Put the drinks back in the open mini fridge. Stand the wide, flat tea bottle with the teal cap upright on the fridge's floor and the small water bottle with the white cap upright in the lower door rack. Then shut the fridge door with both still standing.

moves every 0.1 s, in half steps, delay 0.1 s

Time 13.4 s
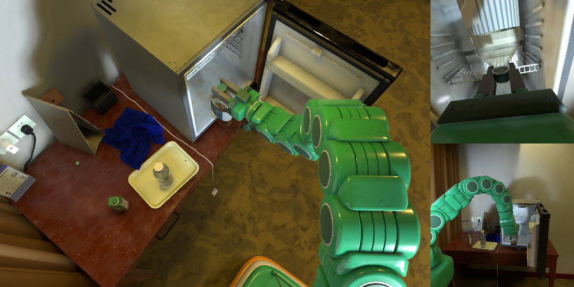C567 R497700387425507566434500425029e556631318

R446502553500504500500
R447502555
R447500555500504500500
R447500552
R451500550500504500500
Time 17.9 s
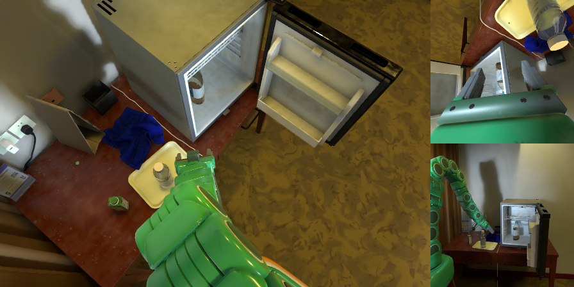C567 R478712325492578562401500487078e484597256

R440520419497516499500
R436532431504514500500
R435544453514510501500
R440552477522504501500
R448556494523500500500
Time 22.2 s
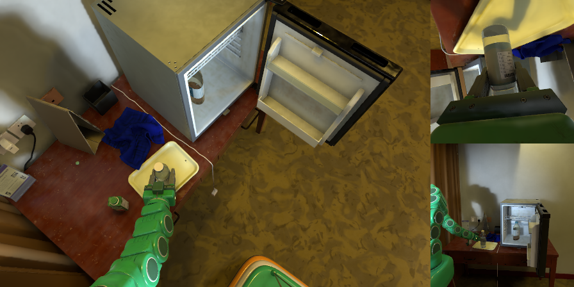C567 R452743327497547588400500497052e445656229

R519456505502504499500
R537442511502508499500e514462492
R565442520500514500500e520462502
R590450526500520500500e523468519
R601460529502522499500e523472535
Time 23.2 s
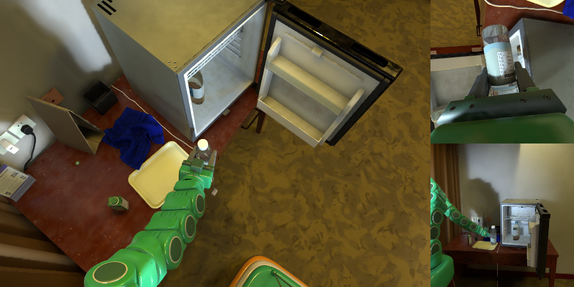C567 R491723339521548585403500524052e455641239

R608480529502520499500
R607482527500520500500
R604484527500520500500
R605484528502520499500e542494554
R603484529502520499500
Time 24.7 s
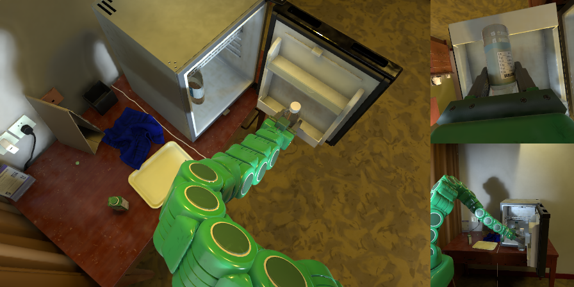C567 R557714363554547570421500561052e488633282

hold
R503502505
R510504513
R520502523
R527502530
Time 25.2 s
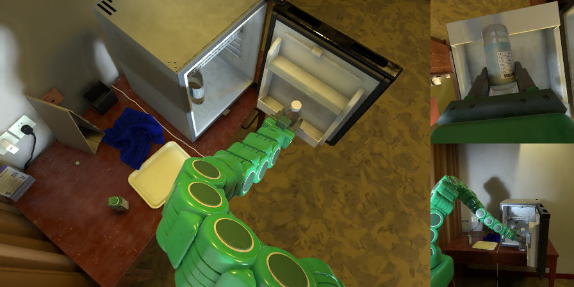C567 R559714366554547570421500561052e491634285

R529502537
R528500539
R530498538
R530498535e538500529
R523500526e528502520
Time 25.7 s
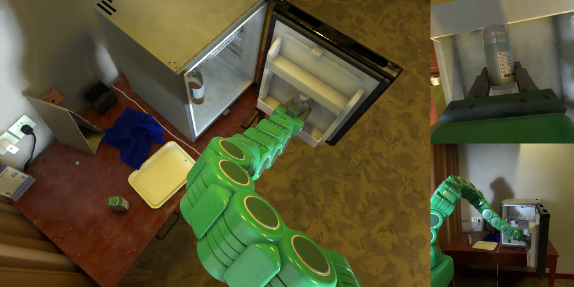C567 R567715375554547570421500561052e500633293

R511500519e517502513
R503506510
R501516502
R500532500
R500542500
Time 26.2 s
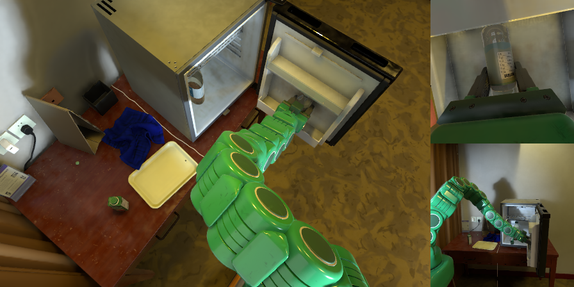C567 R569718379554547570421500561052e504635298

R500540500
R499534498
R501526497498500501500
R501514497
R500504500
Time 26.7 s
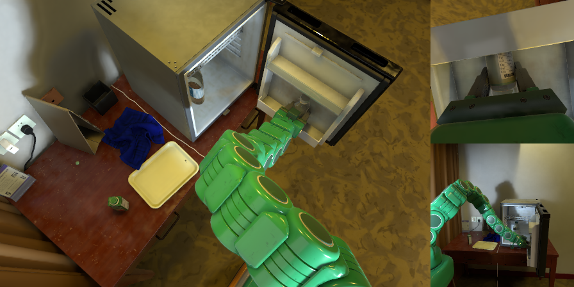C567 R569727378553547570421500561052e505642301

hold
hold
R500498500500500500500
hold
hold
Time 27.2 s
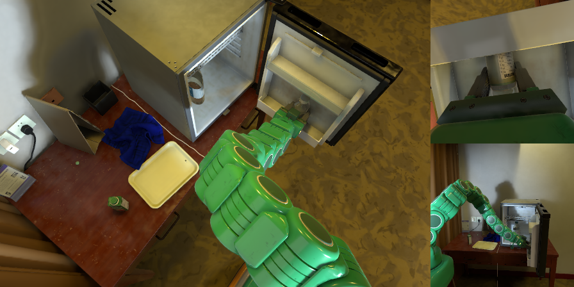C567 R569727378554547570421500561052e505642301

hold
R500500500500500500527
hold
hold
hold
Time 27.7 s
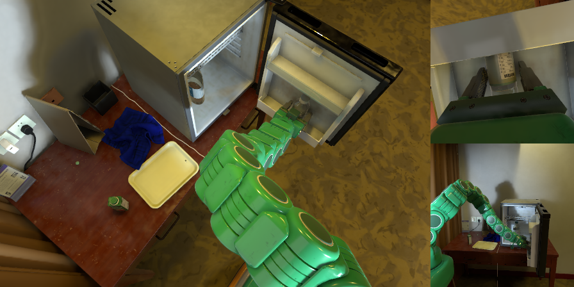C567 R569728379553547570421500561074e505642301

hold
hold
R498498497
R494498490
R485496479
R470490465
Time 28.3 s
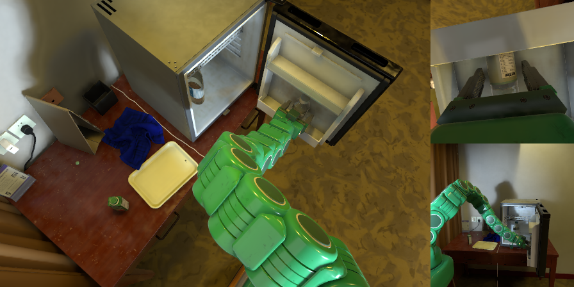C567 R568727377553547570421500561079e504642300

R460484452
R457482447e440494442
R461484451e447496446
R471488466
R484494481
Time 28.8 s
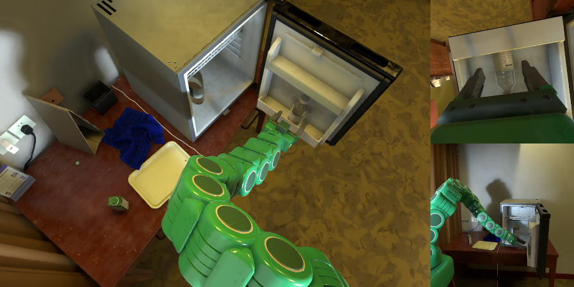C567 R558723364553547570420500560079e489641286

R495498491
hold
hold
R502496499497498502460
R506494494493494504460
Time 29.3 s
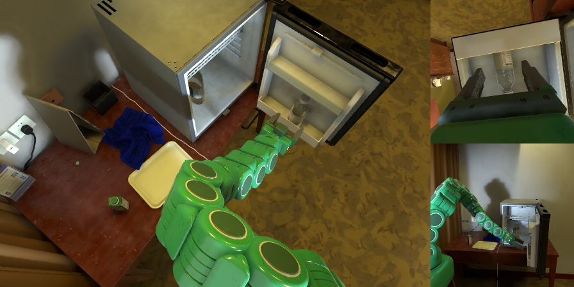C567 R557723363553548570420500560079e488640285

R512492488490490506460e533458508
R513492483486488511460e553434519
R512490481484484512460e578416526
R516490479479482512469
R518488475478480513500
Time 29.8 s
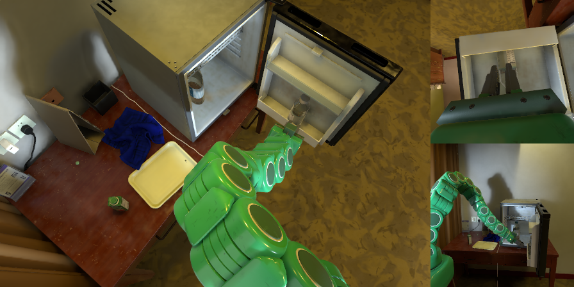C567 R561720358539562568413500549003e506621290

R519486470475476513500
R523486465475474513500
R529482462476472510500
R532482460477470509500
R539480460481468507500
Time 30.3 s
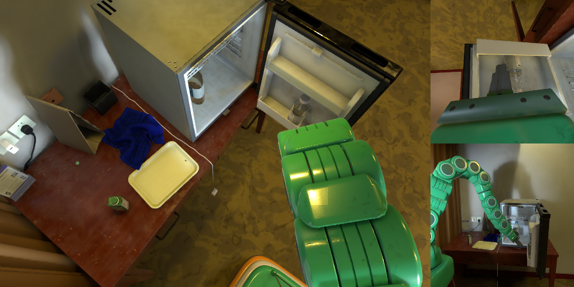C567 R568715349516579559404500527000e545599289

R545484459483466503500
R555486463489464502500
R562486470494464501500
R565488480498462501500
R565488492503464501500
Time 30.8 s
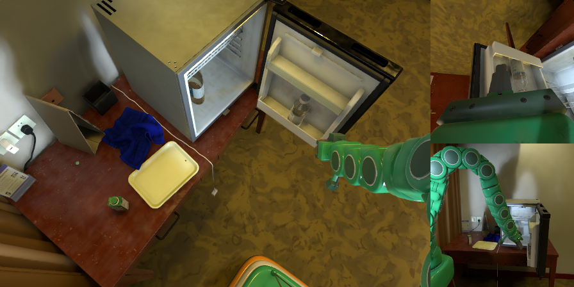C567 R583711340496584555400500493000e588593277

R559490498503468501500
R551492504504474500500
R549494508504476500500
R547494512505476501500
R542494517505478501500e577560450
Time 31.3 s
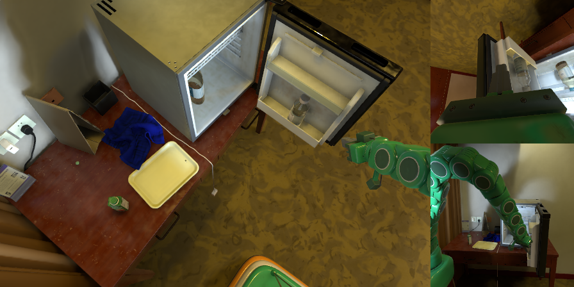C567 R597709341483582555405500470000e617601264

R542494519505480501500e555556463
R543492521505478501500e543558470
R542494524504476502500e531552486
R540498525504476502500e519530512
R540496532505476501500e511508538
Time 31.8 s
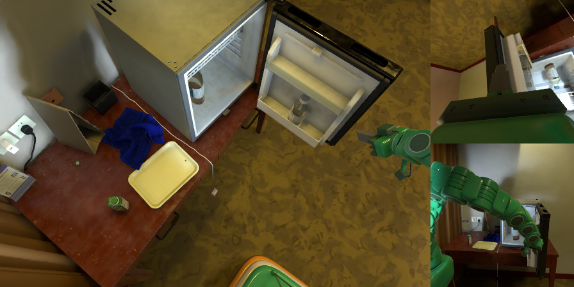C567 R609709346468578553413499450000e633618253

R540492539507474503500e505500555
R538490545508474505500e499504566
R533492548507476503500e492508572
R528494546507476503500e487510580
R520492546507476503500e484512584
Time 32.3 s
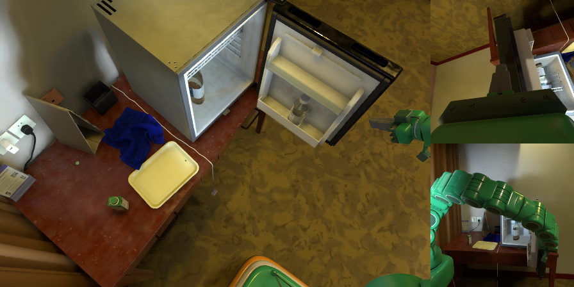C567 R620707358451573548430499429000e633621272

R510494545505478504500e483514582
R505494544505482504500e486516578
R502494543506482506500e490520573
R485494546506478506500e493520579
R470494551507474508500e496520579
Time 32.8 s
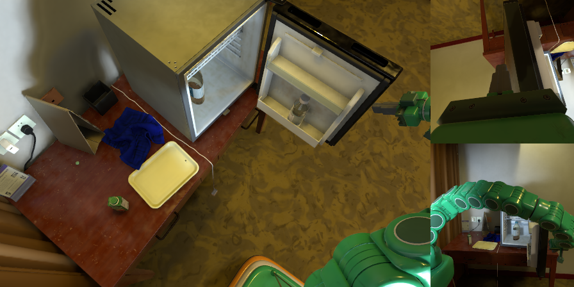C567 R620705370439568540445500416000e629626293

R457496544505478509500e496514568
R455498529503484505500e492508545
R461494509502492503500e492494514
R470498488
R470498469
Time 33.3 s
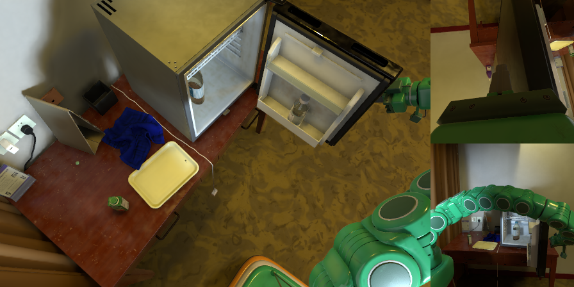C567 R609704375431564533457500410000e627627302

R464498454
R456498445
R447498438500502500500
R438500435
R428498433500502500500
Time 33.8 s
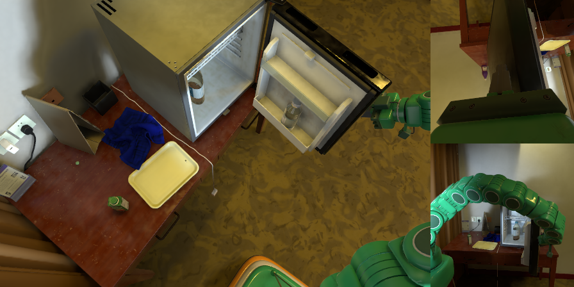C567 R596704360432564535455501411000e629619286

R418500437
R411498441498502501500e489476453
R407500446498504501500
R403498450
R401498459498502501500
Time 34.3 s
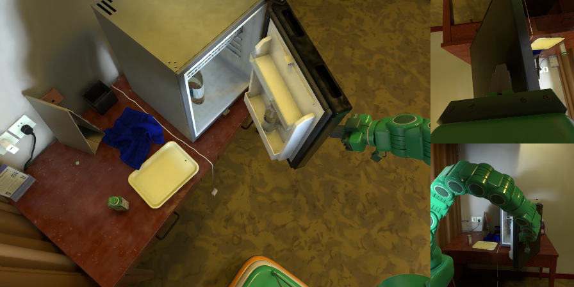C567 R575704346433564537452501412000e627614274

R400500469498504501500
R396498478500504500500
R393498484500502500500
R394500491500502500500
R394500498500504500500
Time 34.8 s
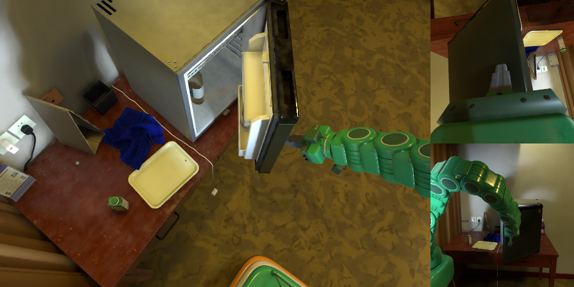C567 R546704339434564539450500414000e617614271

R400500508
R401500514498502501500
R409498519498504501500
R417498524
R425498526503504501500
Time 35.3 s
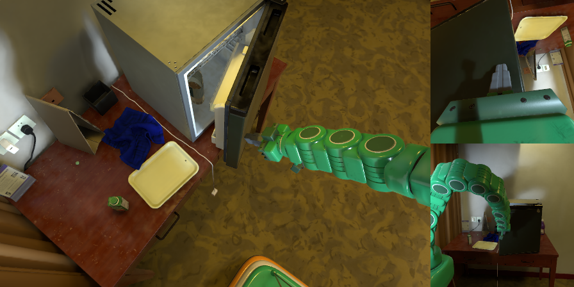C567 R517704343435565540447500415000e598615282

R431498529
R438500530
R445500528500502500500
R452498529
R459498529501504502500
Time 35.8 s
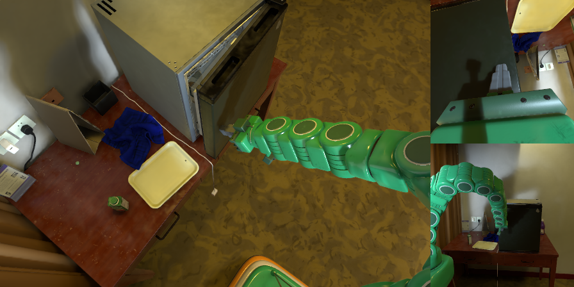C567 R501704350436565541445500416000e584616291

R467500527
R472500524
R478500518
R486500511
R492500507
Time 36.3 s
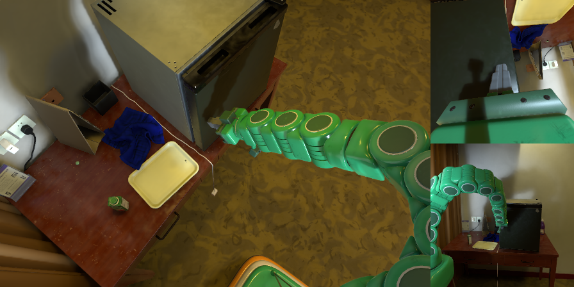C567 R494704355436564543444500417000e578617295

hold
hold
R503498501500500500540
R513496495499500498540
R528492484498498497540
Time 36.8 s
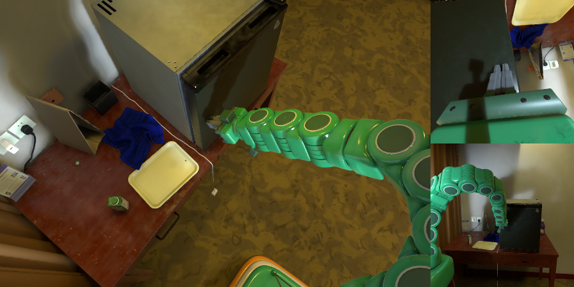C567 R494704355437565543444500417012e577617295

R543488474497496495540
R557486464496494493540
R566482458494492494540e527448468
R563482465494494494532
R554486473496496493500
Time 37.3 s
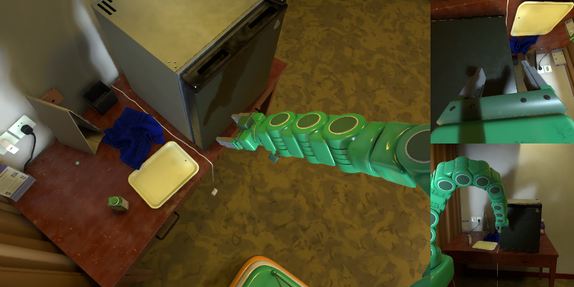C567 R509700346439570537448500415091e585605287

R537492480497496495500
R523496488498496497500
R511498496
hold
hold
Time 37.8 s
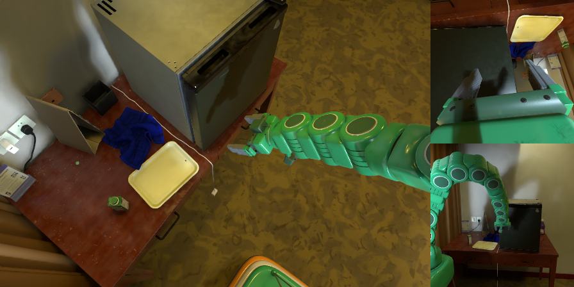C567 R515699343440572535450500413094e586601284

hold
hold
hold
hold
hold
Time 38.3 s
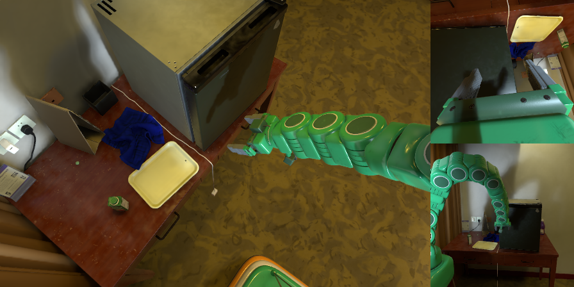C567 R515699343440572535450500413094e586601284

hold
hold
hold
hold
hold
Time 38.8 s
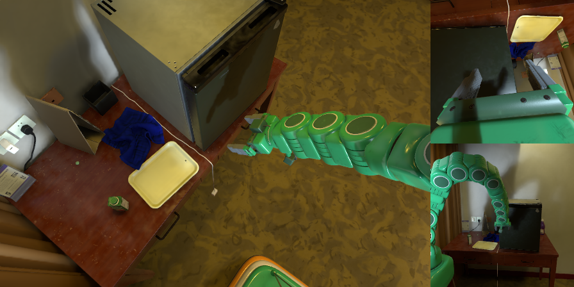C567 R515699343440572535450500413094e586601284

done
